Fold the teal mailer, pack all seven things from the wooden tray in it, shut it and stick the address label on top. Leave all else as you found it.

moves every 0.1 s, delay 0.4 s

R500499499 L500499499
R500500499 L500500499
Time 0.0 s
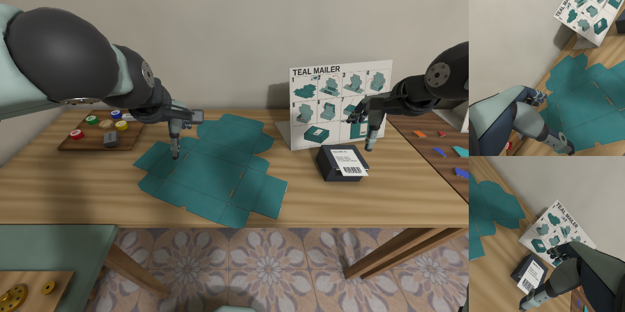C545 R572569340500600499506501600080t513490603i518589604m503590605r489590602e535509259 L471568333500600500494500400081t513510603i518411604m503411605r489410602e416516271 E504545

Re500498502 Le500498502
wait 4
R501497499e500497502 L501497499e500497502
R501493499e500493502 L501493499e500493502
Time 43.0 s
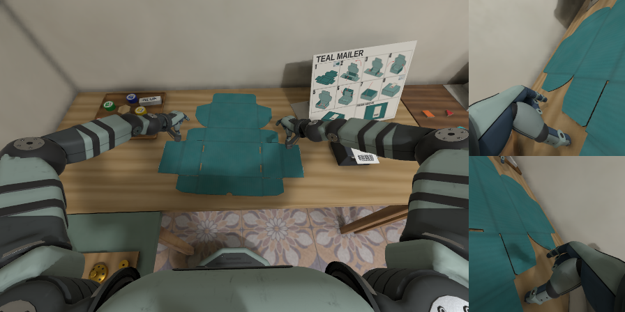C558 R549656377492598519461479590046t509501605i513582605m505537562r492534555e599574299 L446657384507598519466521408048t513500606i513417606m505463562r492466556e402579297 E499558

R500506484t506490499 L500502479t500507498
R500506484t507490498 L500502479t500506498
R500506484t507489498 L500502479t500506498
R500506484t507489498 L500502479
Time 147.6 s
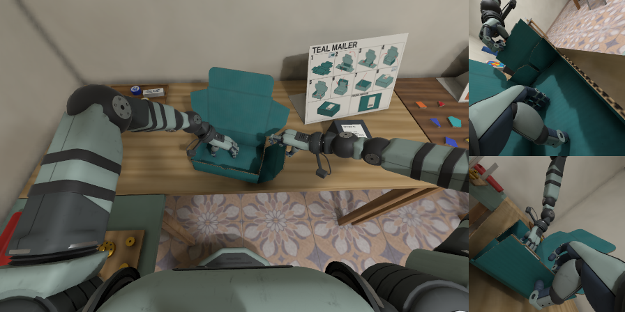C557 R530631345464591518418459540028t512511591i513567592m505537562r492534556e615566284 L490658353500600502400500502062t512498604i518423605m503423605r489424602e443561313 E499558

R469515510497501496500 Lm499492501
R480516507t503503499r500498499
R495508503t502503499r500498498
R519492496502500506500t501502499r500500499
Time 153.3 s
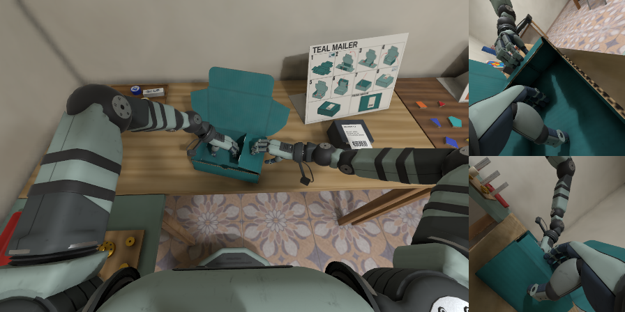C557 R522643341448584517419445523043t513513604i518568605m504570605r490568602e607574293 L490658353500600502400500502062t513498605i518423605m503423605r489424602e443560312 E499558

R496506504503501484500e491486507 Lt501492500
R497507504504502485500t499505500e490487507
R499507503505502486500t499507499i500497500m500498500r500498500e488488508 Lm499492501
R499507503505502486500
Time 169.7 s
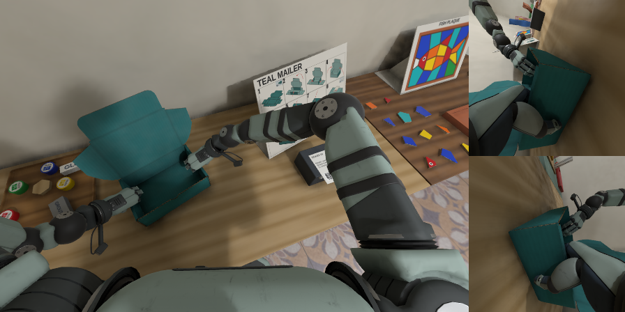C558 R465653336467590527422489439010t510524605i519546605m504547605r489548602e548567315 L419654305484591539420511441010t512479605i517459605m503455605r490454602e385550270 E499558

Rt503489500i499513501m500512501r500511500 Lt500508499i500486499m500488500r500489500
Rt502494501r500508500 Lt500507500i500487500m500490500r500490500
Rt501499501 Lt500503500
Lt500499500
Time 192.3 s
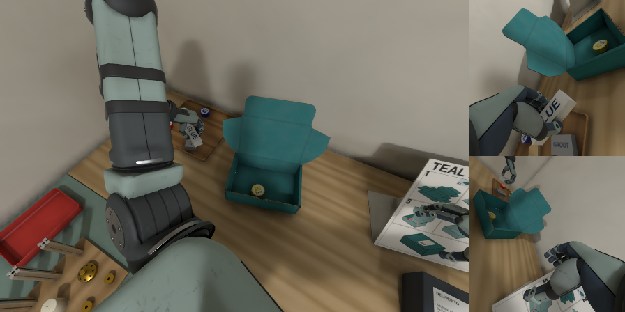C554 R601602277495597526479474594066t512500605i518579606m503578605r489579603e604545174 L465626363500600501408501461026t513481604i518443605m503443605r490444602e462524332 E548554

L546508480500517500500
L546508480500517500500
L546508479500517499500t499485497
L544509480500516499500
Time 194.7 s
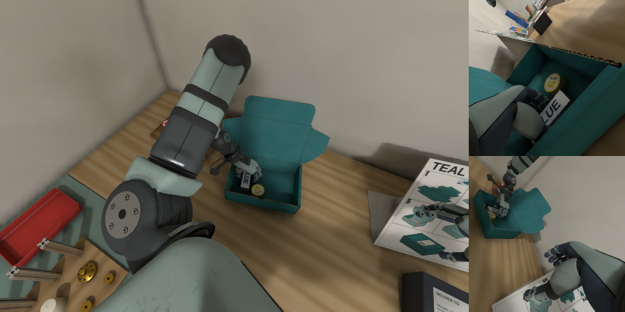C554 R600602277495597526479474594066t512500605i518579606m503578605r489579603e603545173 L511658340500600500403500523038t512486605i517435606m503436605r490435602e496548340 E548554

hold
L498499500
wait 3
L500476499
L499453499
L497446499500499500500
L492450500500497500500
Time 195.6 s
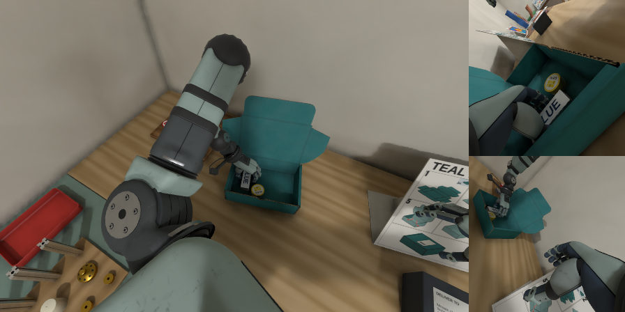C554 R600602277495597526479474594066t512500605i518579606m503578605r489579603e603545173 L511658340500600500403500523038t512486605i517435606m503436605r490435602e496548340 E548554

L478462505500490500500
L463473510499483500500e475479492
L454479513499480500500e471485497
L452482516500478500500e469487497
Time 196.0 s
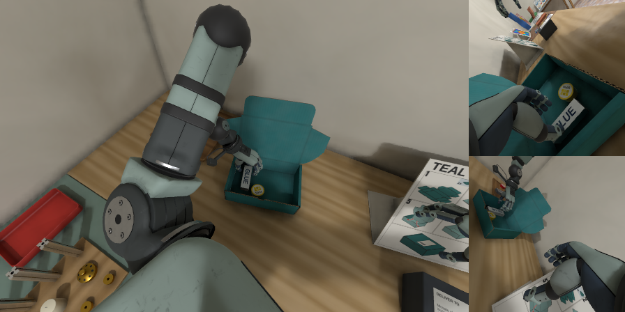C554 R600602277495597526479474594066t512500605i518579606m503578605r489579603e603545173 L510639341501600500402500522038t512486605i517435606m503436605r490435602e493529330 E548554

L455485518500476500500e471491497
L461489522500475500500t500501500i500499500m500498500r500499500
L468494528500473500500t500505500i500495500m500495500r500495500
L474499534500472501500t500508500i500492500m500492500r500492500
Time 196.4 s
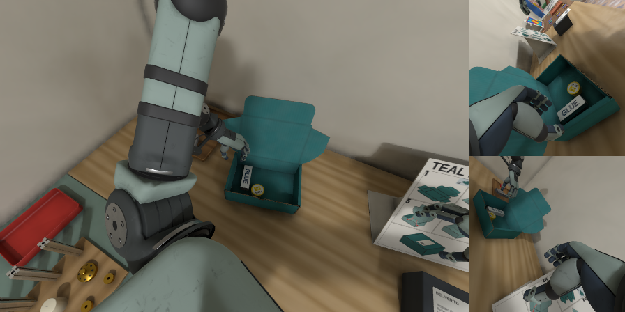C554 R600602277495597526479474594066t512500605i518579606m503578605r489579603e603545173 L491626346501600500400501491038t512486605i517435606m503436605r490435602e480521327 E548554

L481504541500470501500t500508500i500492500m500492500r500492500
L486508546500468501500
L490511549500468500500
L493513551500467500500
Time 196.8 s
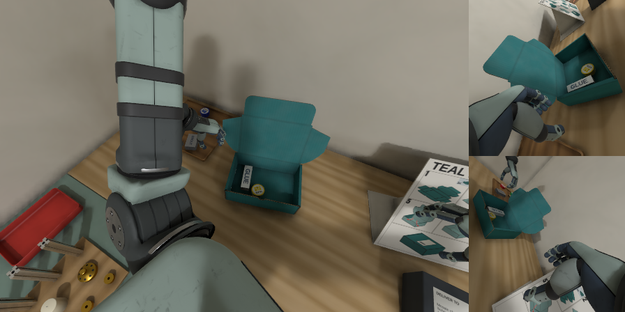C554 R601601277495597526479474594066t512500605i518579606m503578605r489579603e603545174 L478623357501600500410501457044t512489605i517432606m503432605r490432602e472519328 E548554

L494514552500467501500
L494513551500467501500
L495513551501467501500
L495513552501467501500
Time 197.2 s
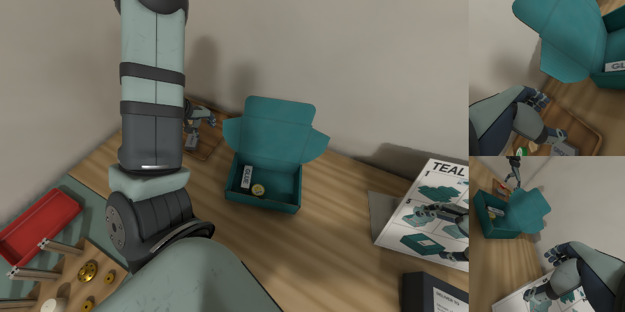C554 R601602277495597526479474594066t512500605i518579606m503578605r489579603e603545173 L472628380501600500445500416057t512495605i517426606m503426605r490426602e475525332 E548554

L494513552501466501500
L494513552501466501500
L494513552500467501500
L494513548500469501500
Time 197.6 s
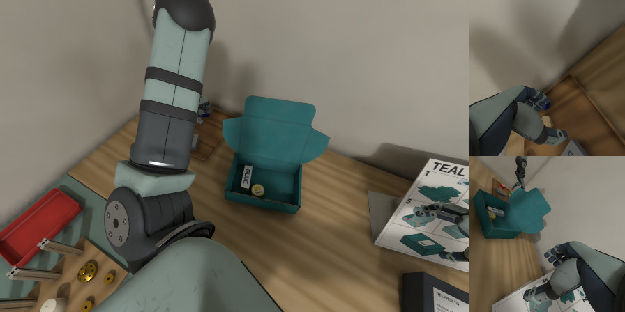C554 R600602277495597526479474594066t512500605i518579606m503578605r489579603e603545173 L469633400500600500486500401057t512495605i517426606m503426605r490426602e484534337 E548554

L496508529501480501500
L499503509
hold
L500498497500500500500
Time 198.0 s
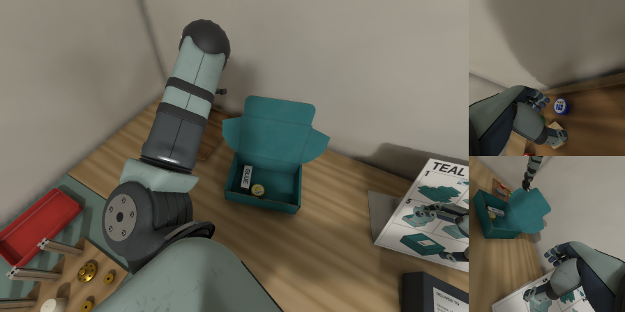C554 R600602277495597526479474594066t512500605i518579606m503578605r489579603e603545173 L467638424500600500535500407057t512495605i517426606m503426605r490426602e486550345 E548554

hold
hold
hold
hold
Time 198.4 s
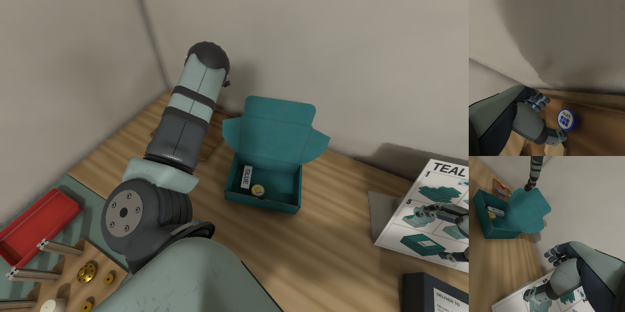C554 R600601277495597526479474594066t512500605i518579606m503578605r489579603e603545173 L466640429500600501546501411057t512495605i517426606m503426605r490426602e486553346 E548554

L496510501500508500500
L494520504500515500500
L492525505500516500500
L493525504501515499500t500498500i500501500m500502500r500501500
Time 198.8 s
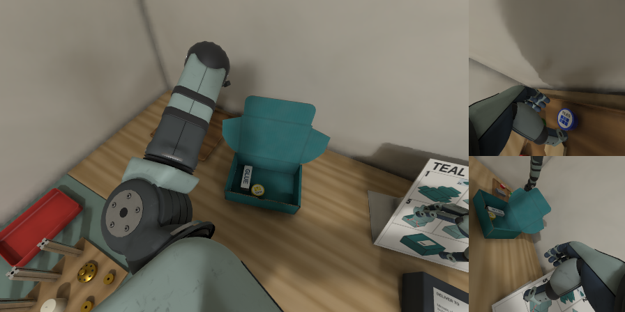C554 R600602277495597526479474594066t512500605i518579606m503578605r489579603e603545173 L466640429500600500546500411057t512495605i517426606m503426605r490426602e486553345 E548554

L495524502501509499500t500495500i500504500m500505500r500505500
L498521500500504500500i500508500
L500513499t500499500i500504500m500505500r500505500
Lt500502500i500504500m500505500r500505500
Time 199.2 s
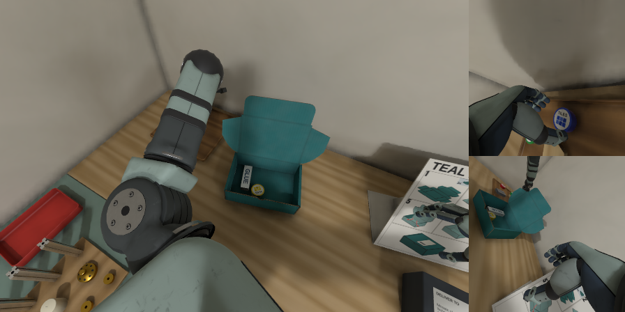C554 R600601277495597526479474594066t512500605i518579606m503578605r489579603e603545173 L464649431499600500528500404057t512495605i517426606m503426605r490426602e480562349 E548554

L500500499t500499500i500501500m500501500r500505500
Lt501494500i500503500m500500499
L500500498t500499500i500502500m500502500r500501500
L500500498t500497500i500502500m500503500
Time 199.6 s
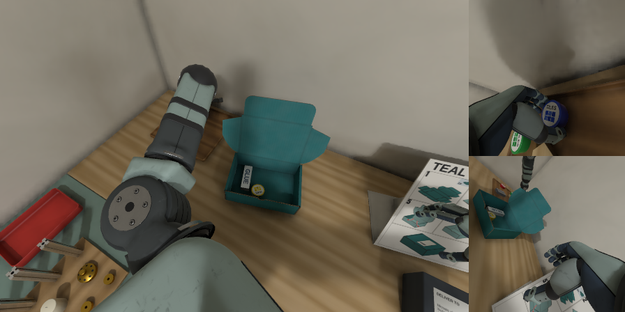C554 R600602277495597526479474594066t512500605i518579606m503578605r489579603e603545173 L463657431500600500521500402048t512492605i517432606m503432606r490431602e478567349 E548554

Lt500499500m501500500r500501500
Lt500493499i500504499m500500499r500505500
Lt501488499i500507499m500502500
Lt501485498i500509499m500503500r500503500
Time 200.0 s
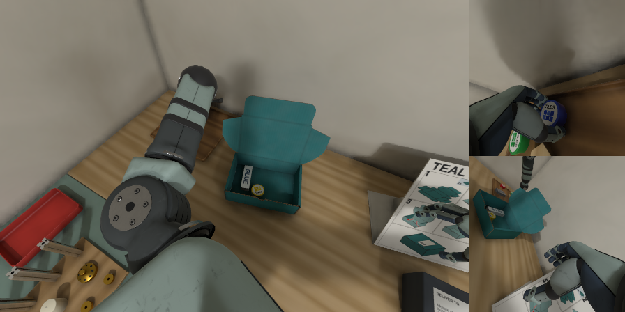C554 R600602277495597526479474594066t512500605i518579606m503578605r489579603e603545173 L463657431500600500521500402043t512490605i517434606m503434605r490435602e478568349 E548554

Lt501487498
Lm500503499r500502500
Lt501491499i500509499
Lt501494499i500508499m500502500
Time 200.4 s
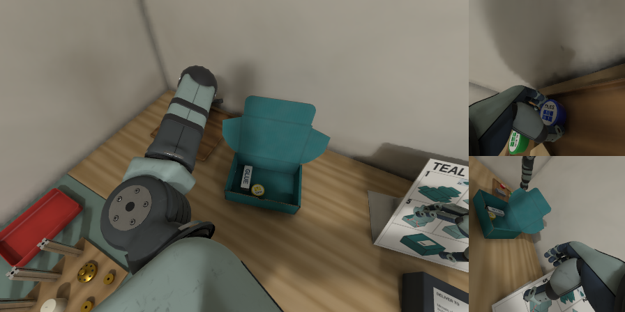C554 R600602277495597526479474594066t512500605i518579606m503578605r489579603e603545173 L463657431500600500521500402039t512486604i517435605m503435605r490439602e478568349 E548554

Lt501496499i500507499m500501500
Lt501497499i499505499m500500501
Lt501497500m500499500
hold
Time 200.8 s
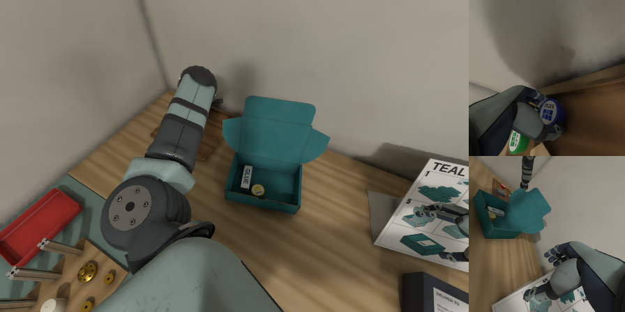C554 R600602277495597526479474594066t512500605i518579606m503578605r489579603e603545173 L463657431500600500521500402038t512486604i518435606m503436605r490441602e478568349 E548554

Lt501491499i500507499m500501499
Lt501485498i500509499m500503499
Lt501484498i500510499
Li500511499m500503500
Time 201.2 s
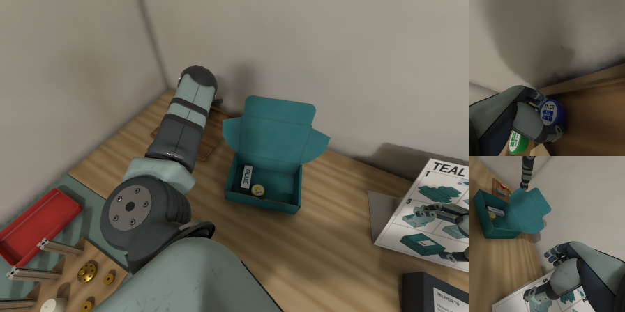C554 R600602277495597526479474594066t512500605i518579606m503578605r489579603e603545173 L463657431500600500521500402040t513488604i517436605m503436605r490441602e478568349 E548554

Li500512498
hold
Lm500503499
L501487498
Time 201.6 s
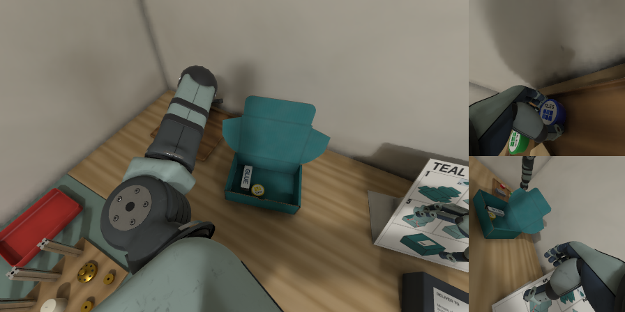C554 R600602277495597526479474594066t512500605i518579606m503578605r489579603e603545173 L463657431500600500521500402038t513486604i518435606m503437605r490442602e478568350 E548554

L501465497
L500454489501504500500
L499458476500509500500
L498465465500513500500e505458486
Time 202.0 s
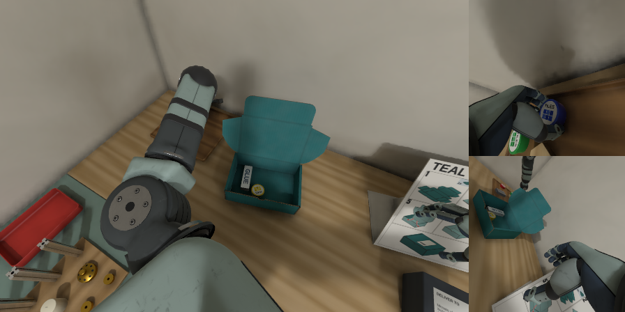C554 R600602277495597526479474594066t512500605i518579606m503578605r489579603e603545173 L464653431500600500521500402037t512486605i518435606m503437605r490442602e479566349 E548554

L498471458500517499500e504462484
L497475454500519499500e500465484
L497476453500519500500e496467483
L498475453500519500500e494470482
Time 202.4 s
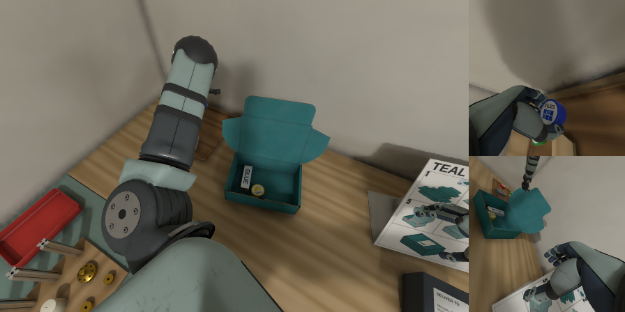C554 R600601277495597526479474594066t512500605i518579606m503578605r489579603e603545173 L463636420500600501506501400037t512486605i518435606m503437605r490442602e480546344 E548554

L498476453499519500500
L497476453499519500500
L497475453499520499500
L498476453499520499500
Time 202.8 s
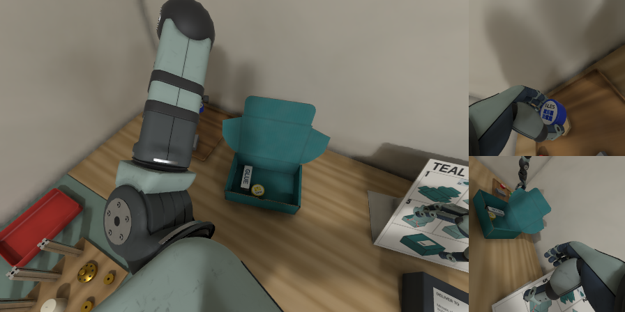C554 R600601277495597526479474594066t512500605i518579606m503578605r489579603e603545173 L462626400500600502478502402037t512486605i518435606m503437605r490442602e479531336 E548554

L499478455500519500500
L503480456500520500500
L508484459499520500500
L513490464499520500500
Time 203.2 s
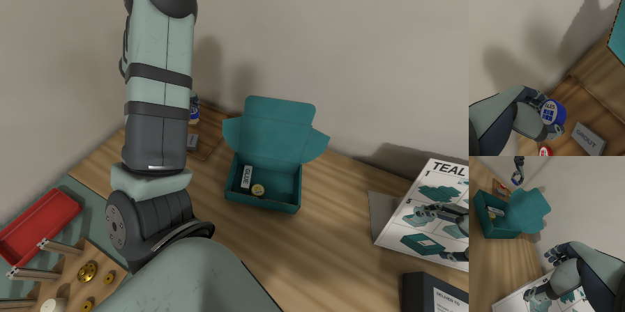C554 R600601277495597526479474594066t512500605i518579606m503578605r489579603e603545173 L461615380500600501452501412037t512486605i518435606m503437605r490442602e475520328 E548554

L518496469499520500500t503485498i499512498
L525501473499519500500
L531506478500519500500
L536511481500519500500
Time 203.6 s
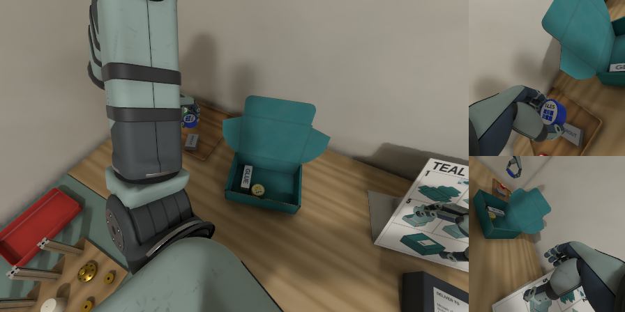C554 R601601277495597526479474594066t512500605i518579606m503578605r489579603e603545174 L464610365500600501431501428037t512486605i518435606m503437605r490442602e473513320 E548554

L540515484499519500500e522509508
L542516486499519499500e525511509
L543517486500519499500
L543517486500518500500t501485497i499512498
